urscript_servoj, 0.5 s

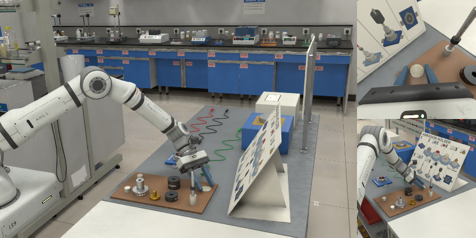R joints -46 59 76 -61 55 -59, 651 377 24, 60 -40 -69, -56 -83 0, 43. Torso joints 515. Base. Camera 1007 -760 677, -35 88 -32, 93 36 -4
servoj([-0.7969, 1.0282, 1.3179, -1.0634, 0.9558, -1.0285])
rq_move(155)
set_torso([0.515])
set_base([0.000, 0.000, 0.0000])

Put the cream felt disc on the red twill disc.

servoj([-0.7996, 0.9955, 1.3370, -1.0524, 0.9528, -1.0450])
rq_move(174)
